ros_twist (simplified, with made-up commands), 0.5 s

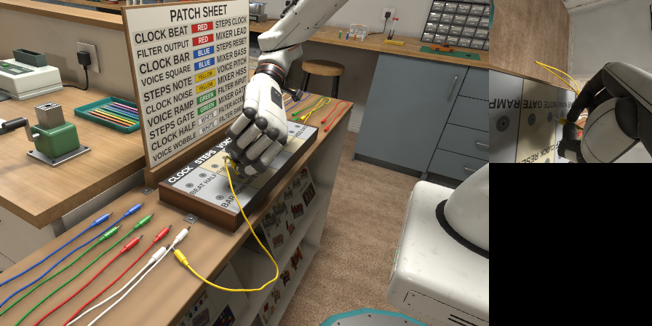R 520 86 66, 40 48 -78, -77 64 0, 0, tips 25 54 155, 26 79 157, 9 64 89, -14 61 80, -31 59 73. Base. Camera 234 579 421, 40 -76 -51, -87 -50 6

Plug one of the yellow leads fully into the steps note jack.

twist: {linear: {x: -0.007, y: -0.011, z: -0.006}, angular: {x: 0.00, y: 0.00, z: 0.00}}
gripper: {position: 0.000}
thumb: {thumb_x: -0.001, thumb_y: -0.009, thumb_z: 0.006}
index: {index_x: 0.000, index_y: 0.008, index_z: 0.005}
middle: {middle_x: 0.000, middle_y: 0.000, middle_z: 0.002}
ring: {ring_x: 0.000, ring_y: 0.000, ring_z: 0.000}
little: {little_x: 0.000, little_y: 0.000, little_z: 0.000}
cmd_vel: {linear: {x: 0.000, y: 0.000}, angular: {z: 0.000}}
